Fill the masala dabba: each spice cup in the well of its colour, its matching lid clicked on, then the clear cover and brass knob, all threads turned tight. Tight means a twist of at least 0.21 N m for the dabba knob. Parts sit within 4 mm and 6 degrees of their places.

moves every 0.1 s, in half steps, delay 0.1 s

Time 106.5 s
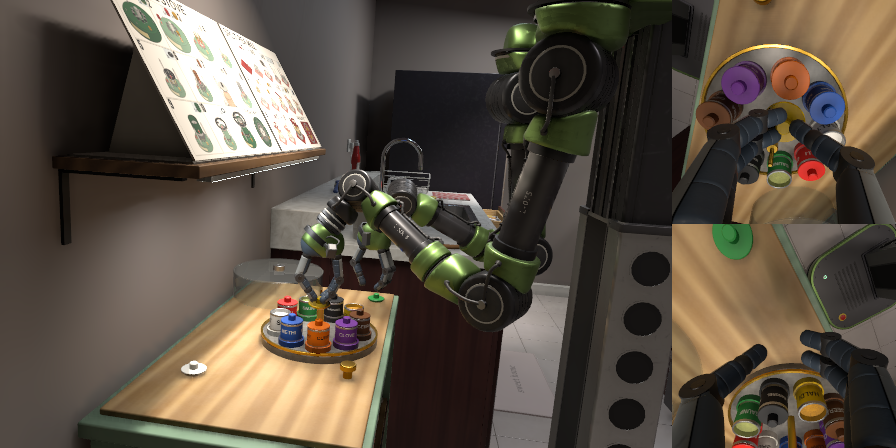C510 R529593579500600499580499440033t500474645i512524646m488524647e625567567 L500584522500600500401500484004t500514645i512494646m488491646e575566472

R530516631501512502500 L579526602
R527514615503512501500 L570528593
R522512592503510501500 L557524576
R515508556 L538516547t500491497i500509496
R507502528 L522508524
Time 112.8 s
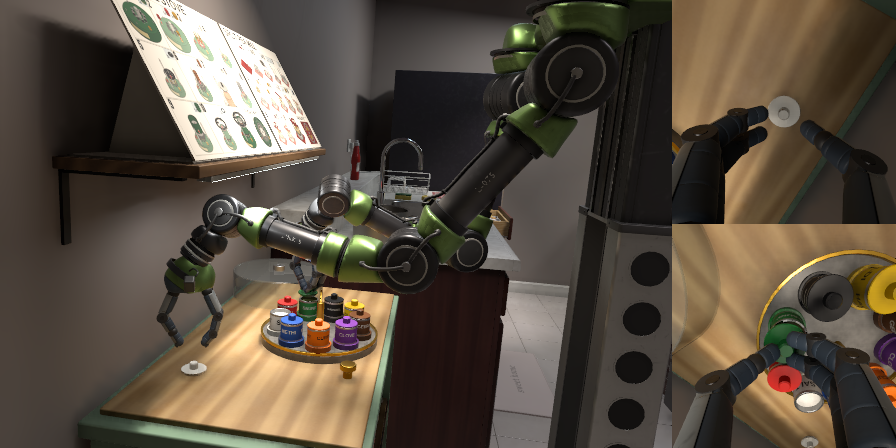C510 R489591553500600500574500433005t500488644i512511646m488509646e581564561 L439598484507599489401506484027t500522645i512479647m488479647e536551472

R504520500 L501556502t500495500i500505500m500506500
R503522501 L501552502t500495500i500505500m500506500
R503522501 L503542501t500495500i500505500m500506500
R502520499 Lt500495500i500505500m500506500
R502524499 L503512501t500495500i500505500m500506500
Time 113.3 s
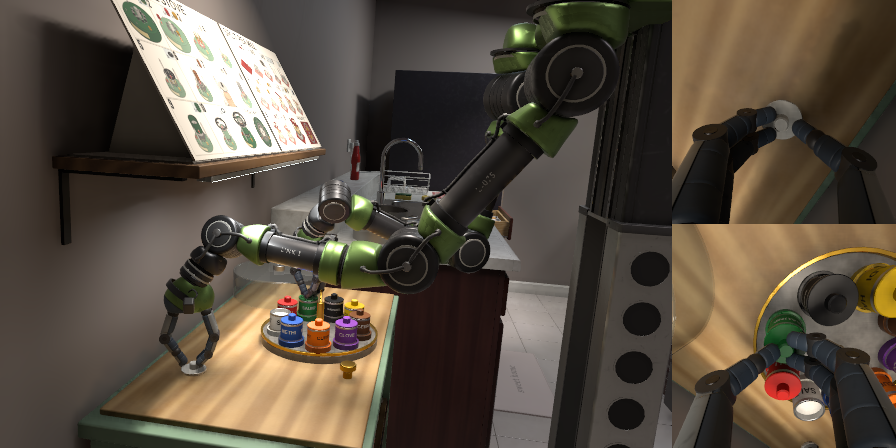C510 R489593553500600500574500433005t500488644i512511646m488509646e582565561 L439608484507599489401506484012t500515645i512485647m488487647e536551472

R503528501 Lt500495500i500505500m500506500
R503532501 Lt500499500i500505500m500501499
R503532501501500497500 Li500505500
Lt500498499i500501499m500503499
Lt500494498i500503498m500507498
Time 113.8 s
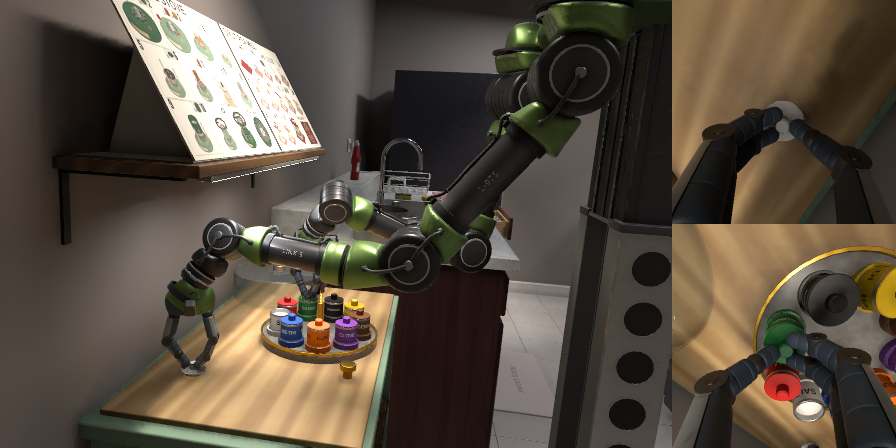C510 R489594553499600500574500433005t500488644i512511645m488509645e582564561 L439608484507599489401505484007t500514646i512490647m488488647e536551472

Lt500490496i500506497m500510497
R503530501 Lt500488495i500508497m500511496
hold
R503528501t500506498i500495499m500495499
R503514501t500502500i500498500m500498500 L501492502
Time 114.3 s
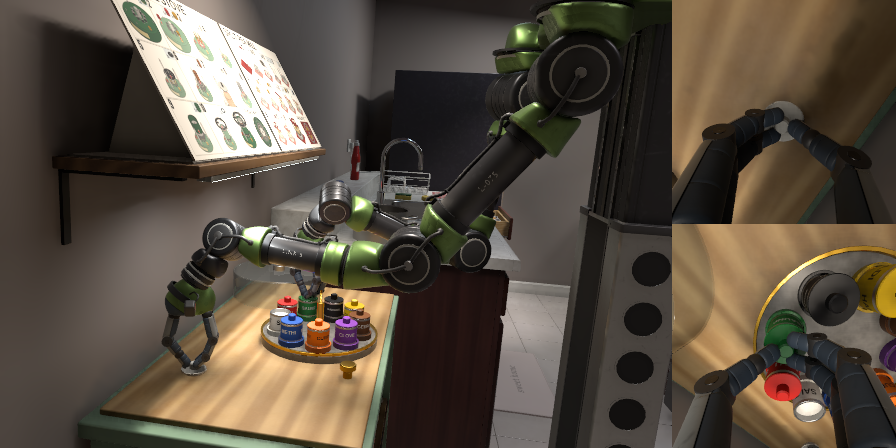C510 R489594553499600500574500433005t500488644i512511645m488509645e582564561 L439608484507599489401505484004t500512645i512491646m488490647e535551472

R503502501t500499500i500501500m500501500 L503480505
R503498501t500498500i500502500m500502500 L510462513
R503496501t500496500i500504500m500504500 L518446522
R504484502t500495500i500505500m500505500 L532434534
R501470506t500484501i500515501m500518501 L543428544
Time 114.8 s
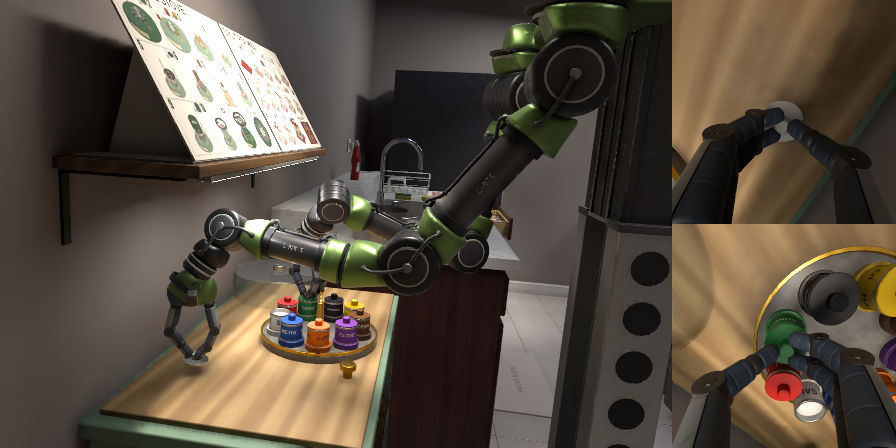C510 R489593553501600500574499433012t500485644i512515645m488512645e581565561 L440601487507599489401505484004t500512645i512491646m488490647e537552473

R493462520500498500500t500481501i500519501m500522501 L547430551504500502500
R481462539500496500500t500485501i500515501m500518501 L549438555509500504500
R466474564500494500500t500492501m500509501 L550454556512500504500
R455482588500492500500 L551468558513500506500
R448494603500492500500m500501500 L552478564513498506500
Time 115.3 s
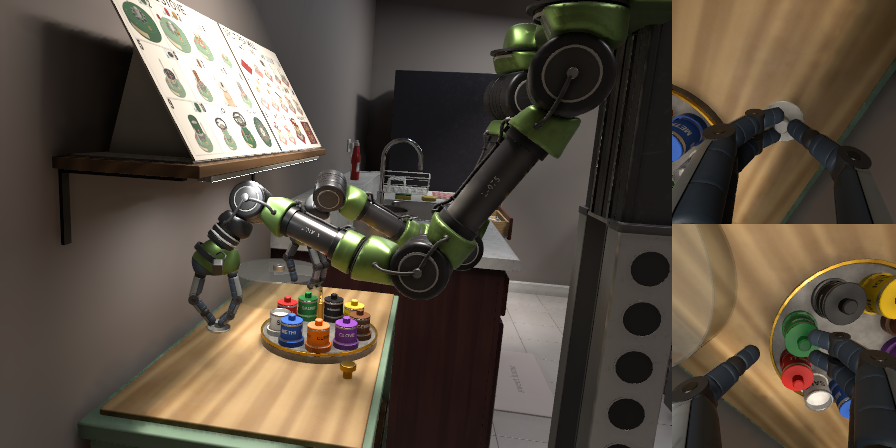C510 R484587562501600500576499435049t500466645i512532646m488533647e577563563 L449590498504600494401503484004t500512645i512491646m488490647e543555475

R442500614501490502500 L557484573511498507500
R440504618501490502500 L561486578
R441506619501490502500 L562488580507500503500
R441506619501490502500 L566494579
R445504619501490502500 L567502577
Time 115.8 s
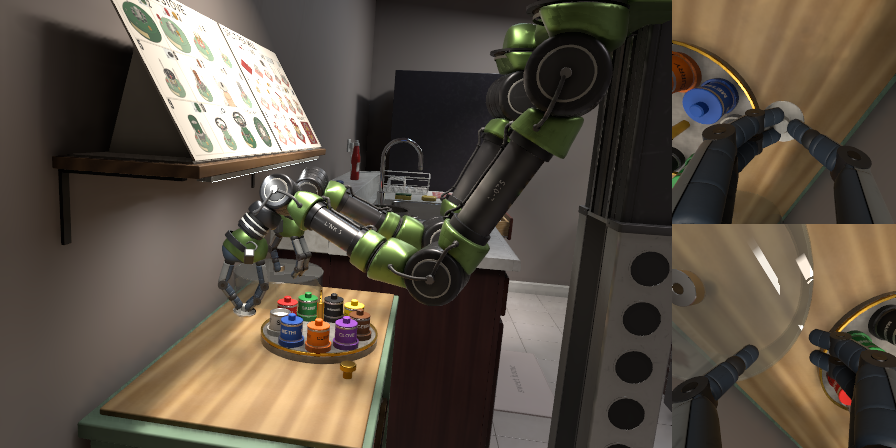C510 R472588584501600500580499441050t500466645i512533646m488533647e567559570 L461587513501600500401500484004t500512645i512491646m488490647e551558478

R454502611501490502500 L569508573
R469498600501492502500 L565512566
R487494584501494502500 L556512555
R502488566501494502500 L545510541
R508490544 L529506525
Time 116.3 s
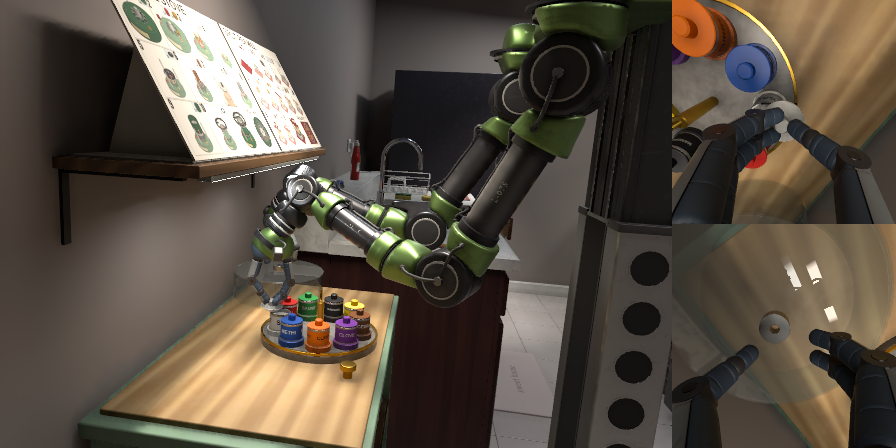C510 R465588604501600500584499445050t500466645i512533646m488533647e561556577 L472589526501600500401501484004t500512645i512491646m488490647e557560481

hold
hold
R503498501500500500500
hold
hold
hold
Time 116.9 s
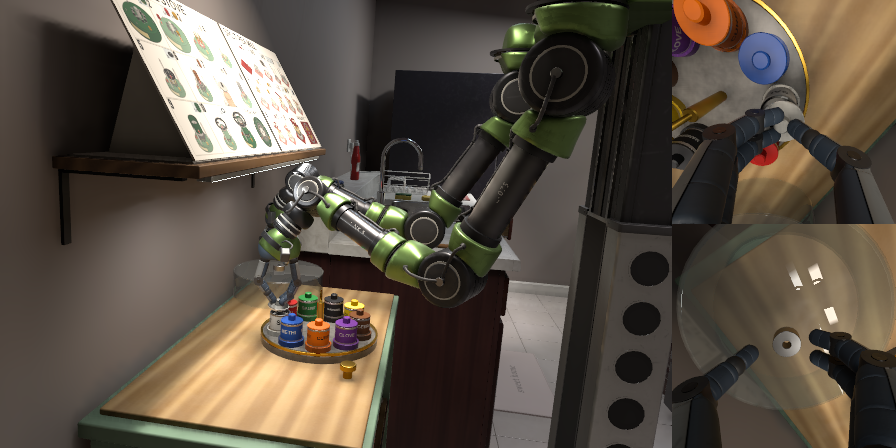C510 R466587607500600500584500446050t500466645i512533646m488533647e562556578 L474590528501600500401501484004t500512645i512491646m488490647e557560482

hold
R502498496
L503498498
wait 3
R501504497t500504500i500496500m500496500 L505504497
R501512497t500505500m500495500 L507508496
R501518497t500505500i500496500m500495500 L507514496
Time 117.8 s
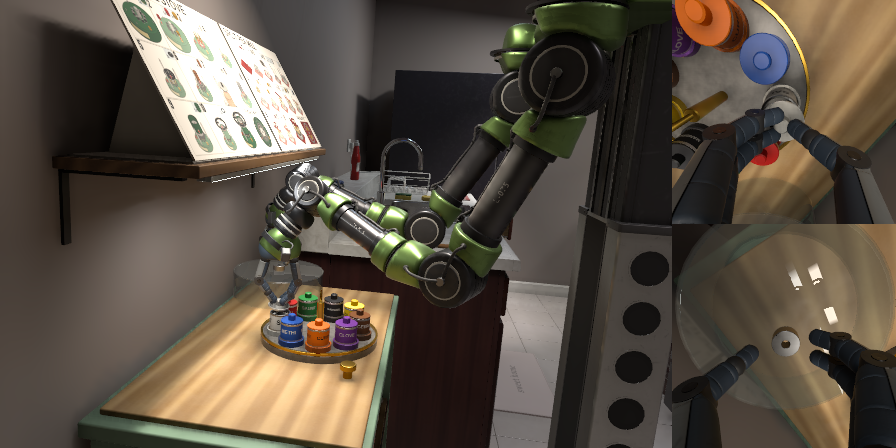C510 R466588607500600500584500446047t500467645i512531646m488532647e562556578 L474590528501600500401501484004t500512645i512491646m488490647e558560481

R501522497t500505500i500496500m500495500 L505518497
R501520497t500505500i500496500m500495500 L503520498
R502516499t500505500i500496500m500495500 L502522499
Rt500505500i500496500m500495500 L501522497
R502504499t500505500i500496500m500495500 L502524496
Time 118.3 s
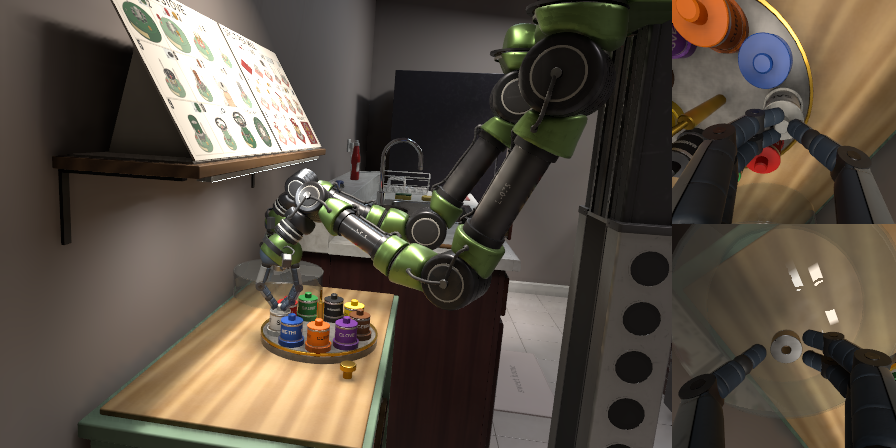C510 R466592606501600500584500446033t500475645i512525646m488524647e562556578 L475593528501600501401501484004t500512645i512492646m488490647e559561481

Rt500505500i500496500m500495500 L502526496
Rt500505500i500496500m500495500 L502528496
Rt500501500i500496500m500501500 L502528496
Rt500499500i500496501m500501500
Rt500503499i500499500m500497499
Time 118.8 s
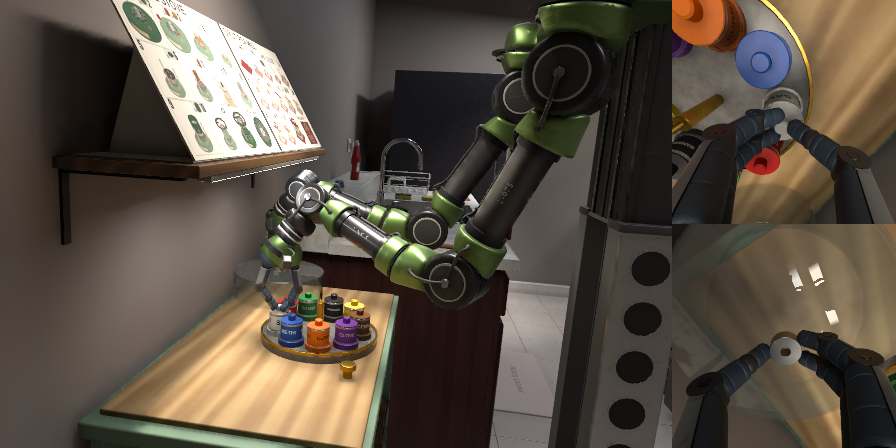C510 R466592606500600500584500446025t500479646i512520647m488522647e562556578 L475594528500600501401500484004t500511644i512492646m488490646e559561481

Rt500507498i500497499m500493498
Rt500512496i500495497m500490497
Ri500494498
Rt500508497i500495498m500492498
Rt500507498
Rt500512496i500491497m500489497 L504520495t500495498i500503499m500505499
Rt500516493i500488496m500485495 L504508495t500499500i500501500m500501500
Rt500517493 L504500495t500502500i500498500m500498500
Rt500517493i500487496m500484495 Lt500503500i500497500m500497500
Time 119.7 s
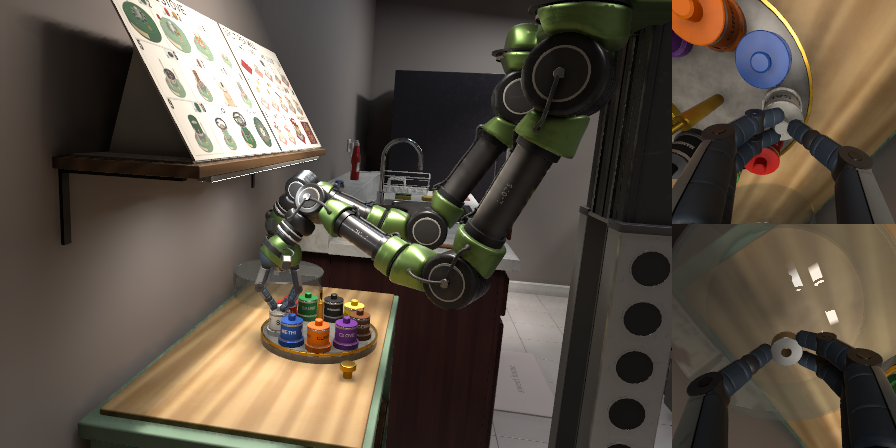C510 R466592606501600500584499446021t500482644i512520646m488520646e562556578 L474594528500600501401501484005t500512644i512491646m488489646e559561481

R505494497t500519492i500485495m500482494 L505494497t500504500i500496500m500496500
R515486494t500521491i500483494m500481493 L503486498t500509501i500489501m500490501
R533476485 L506476494t500517501i500481501m500483501
R558466472 L510468489t500512501i500485501
R572456461 L518468480i500491500m500492500
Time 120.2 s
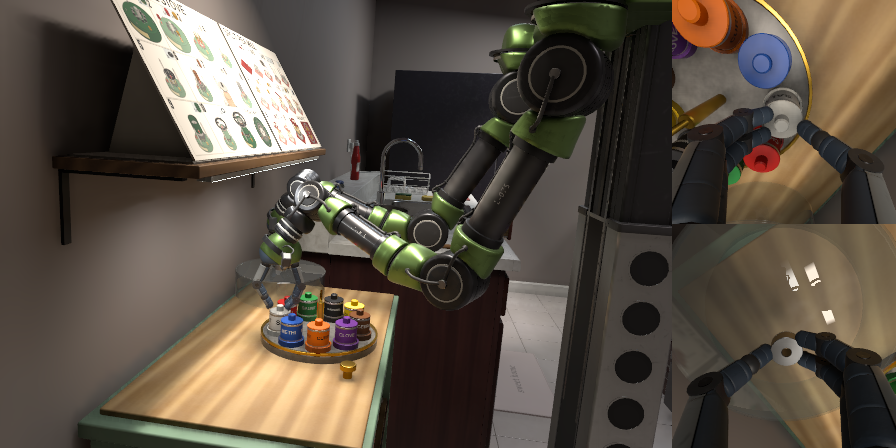C510 R469590605500600500584500446021t500482644i512519646m488519646e565558577 L475591527501600500401501484035t500527645i512475647m488475647e559561481

R580442455 L525474468t500501500i500498500m500498500
R574428449 L534480456
R567414441 L543488444m500501500
R554408430 L552492434
R538410419 L557496428
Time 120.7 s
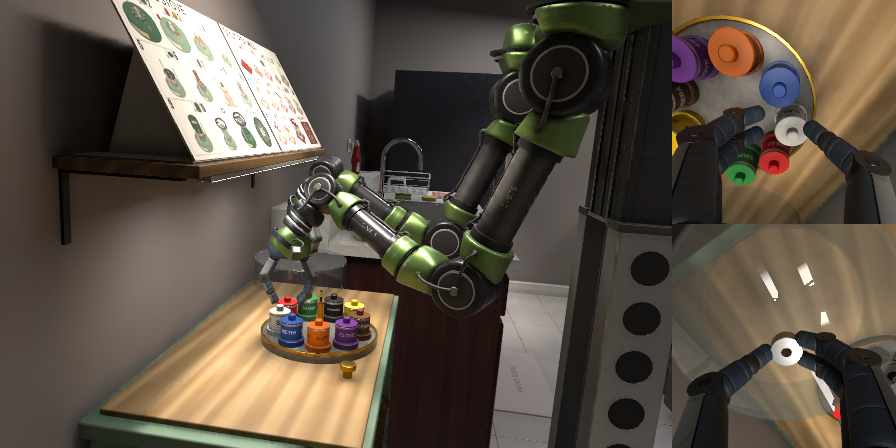C510 R484577595500600500584500446021t500482644i512519646m488520646e574562573 L482587519501600501401501484038t500528645i512473646m488473647e565564475

R526418403 L558498426
R519428388 L561498426
R515438377 L560500425
R508446369 L560500425
R505460369 L561502426
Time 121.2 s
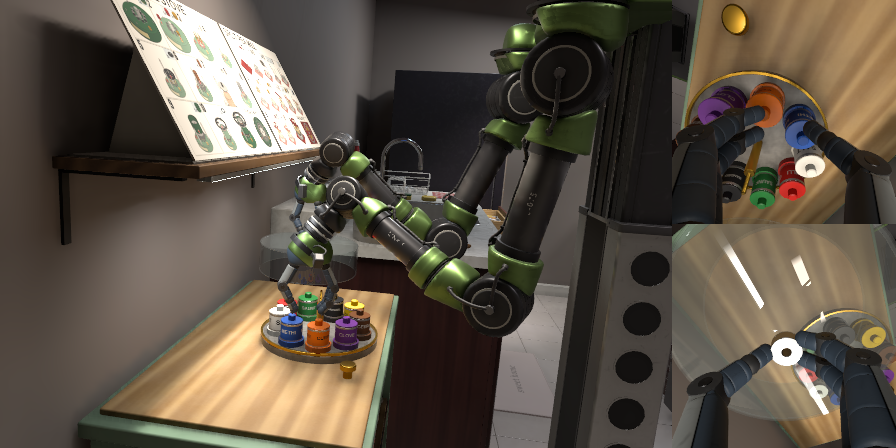C510 R488563574500600500584500446021t500482644i512519646m488519646e570561566 L493587505500600501401501484038t500528645i512473646m488473647e577567466

R506476373 L561502426
R512500376 L558500430
R524522376 L555500432
R533536376 L550500442
R540546376 L540500453
